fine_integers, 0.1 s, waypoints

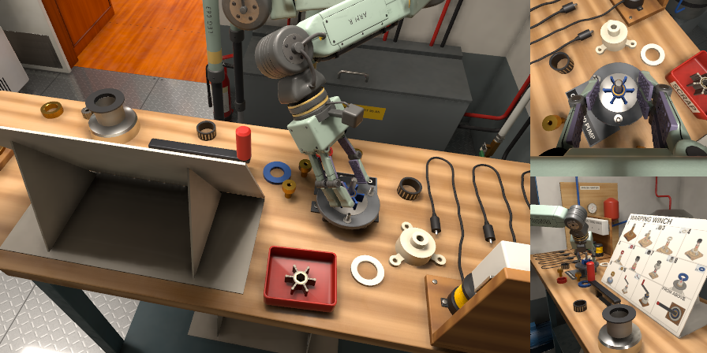R 651 261 76, 32 56 -77, 87 -49 0, 56. Base. Camera 1083 185 587, -63 -10 -77, -18 98 2
65117,26137,7553,-23031,-13417,-8385,5637,0,0,0

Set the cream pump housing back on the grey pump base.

65238,26425,9584,-22954,-13436,-8323,5734,-1,-74,1
